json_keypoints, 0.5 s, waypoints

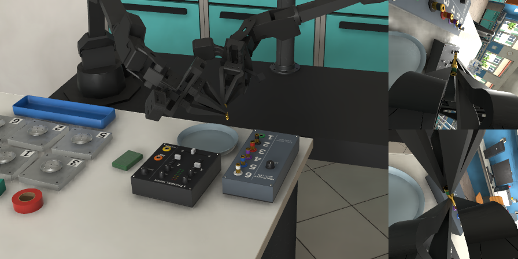R 419 -1 1010, -9 84 -54, 16 55 82, 5. L 388 -4 1020, 90 -8 -43, 44 8 90, 7. Camera 1536 362 1623, -82 -31 -49, -33 94 -5
{"right": {"points": [430.1, -100.9, 1075.3, 416.8, -7.5, 1000.2, 420.7, 6.3, 1020.7]}, "left": {"points": [279.8, 5.4, 1071.8, 393.6, -2.9, 1032.1, 381.6, -5.1, 1007.5]}}

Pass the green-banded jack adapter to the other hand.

{"right": {"points": [430.4, -100.9, 1074.3, 415.9, -11.8, 992.8, 422.3, 10.0, 1025.1]}, "left": {"points": [280.9, 5.7, 1071.8, 393.0, -2.9, 1028.8, 384.2, -4.5, 1010.9]}}
